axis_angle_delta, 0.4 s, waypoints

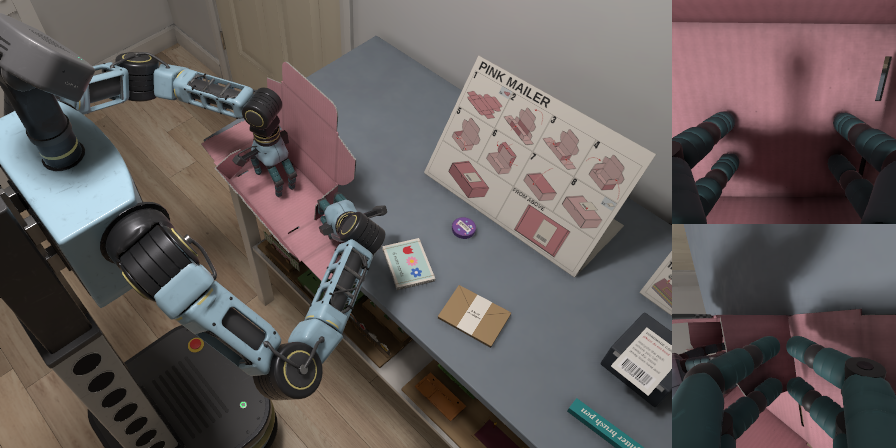R 476 -141 843, 24 75 -61, -18 -59 -79, 4, tips 18 -10 131, 19 10 131, -19 10 131, -19 -9 131. L 457 48 817, 0 0 -100, 6 100 0, 72, tips 19 44 131, 19 -44 131, -19 -44 131, -19 44 131. Base. Camera -57 -857 1981, 36 48 -80, 76 -65 -4

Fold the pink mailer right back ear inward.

right position: 0.5 5.8 -1.0; rotation: 0.58 0.46 0.67 0.6; gripper: 0.4; thumb: 0.0 0.0 0.0; index: 0.0 0.0 0.0; middle: 0.0 0.0 0.0; ring: 0.0 0.0 0.1
left position: -0.1 0.0 -1.0; rotation: 0.71 0.13 0.69 0.4; gripper: 7.3; thumb: 0.0 -0.2 0.0; index: 0.0 -0.3 0.1; middle: 0.0 0.0 0.1; ring: 0.0 -0.1 0.0
base: 0.0 0.0 0.0
